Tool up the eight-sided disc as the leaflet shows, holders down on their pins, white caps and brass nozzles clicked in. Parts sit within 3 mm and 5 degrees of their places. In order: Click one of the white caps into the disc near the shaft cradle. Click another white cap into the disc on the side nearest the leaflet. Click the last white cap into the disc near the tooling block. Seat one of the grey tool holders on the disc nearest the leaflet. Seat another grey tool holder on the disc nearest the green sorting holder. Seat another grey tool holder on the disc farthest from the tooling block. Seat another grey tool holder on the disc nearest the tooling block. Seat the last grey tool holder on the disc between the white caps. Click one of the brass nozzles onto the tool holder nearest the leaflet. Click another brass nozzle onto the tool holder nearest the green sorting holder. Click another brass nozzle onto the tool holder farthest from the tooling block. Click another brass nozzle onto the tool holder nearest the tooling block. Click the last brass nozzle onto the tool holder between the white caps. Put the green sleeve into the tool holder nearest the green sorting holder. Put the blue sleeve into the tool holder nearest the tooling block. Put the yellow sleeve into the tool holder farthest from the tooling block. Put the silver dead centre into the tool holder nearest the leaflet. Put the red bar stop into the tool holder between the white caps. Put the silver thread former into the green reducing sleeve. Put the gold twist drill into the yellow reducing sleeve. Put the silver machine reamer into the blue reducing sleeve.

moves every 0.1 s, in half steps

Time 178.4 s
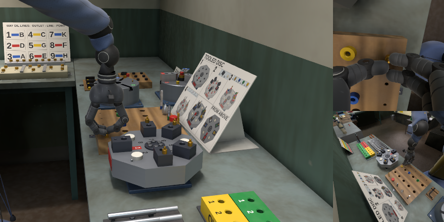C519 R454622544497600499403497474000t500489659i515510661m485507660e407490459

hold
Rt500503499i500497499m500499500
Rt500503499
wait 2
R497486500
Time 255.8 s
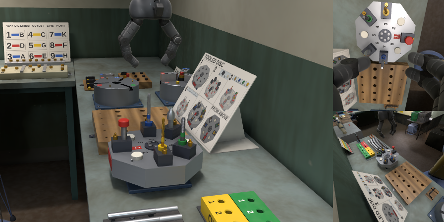C519 R491550500500600500403500474064t500456671i515543672m485543672e382457476

R502500432
R498510458
R496510481
hold
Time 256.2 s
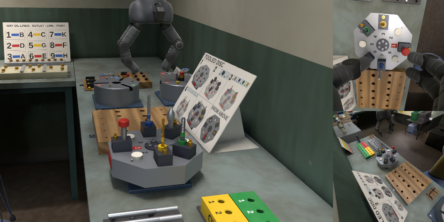C519 R492552492500600500403500474064t500456670i515542672m485543672e381458474

hold
hold
hold
hold
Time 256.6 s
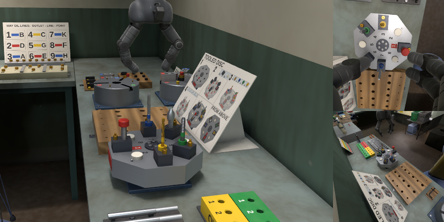C519 R492552492500600500403500474064t500456670i515542672m485543672e381458474

hold
hold
hold
hold
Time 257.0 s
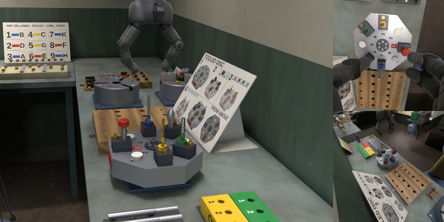C519 R492552492500600500403500474064t500456670i515542672m485543672e381458474

R497496500
done
